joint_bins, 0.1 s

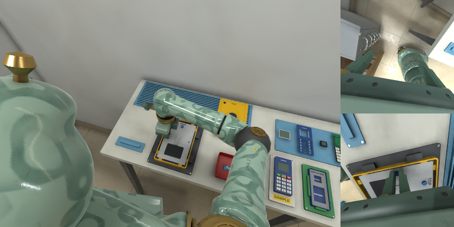R joints 74 25 -83 95 104 -109 24, 469 -86 35, -1 0 -100, 98 -18 -1, 9. L joints 98 73 -97 125 118 -102 84, 388 323 132, 0 0 -100, 0 -100 0, 110. Torso joints 315. Base. Camera 64 -167 751, 58 9 -81, 14 -99 -1

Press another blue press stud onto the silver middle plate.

128 127 128 127 127 128 127 1 128 128 128 128 128 128 128 255 128 128 128 128
